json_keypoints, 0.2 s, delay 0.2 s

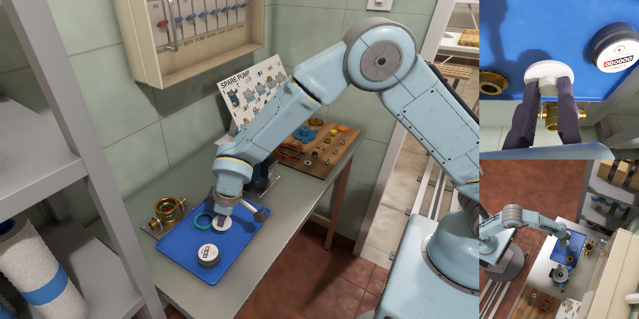R 570 250 74, 19 9 -98, -38 92 0, 20. Camera 225 606 625, 50 -64 -59, -80 -60 -3
{"arm": {"points": [546.6, 240.1, 191.4, 577.6, 231.9, 74.0, 562.3, 268.9, 74.2]}}

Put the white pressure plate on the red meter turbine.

{"arm": {"points": [635.1, 262.1, 209.5, 662.1, 263.2, 92.1, 654.4, 281.6, 92.2]}}
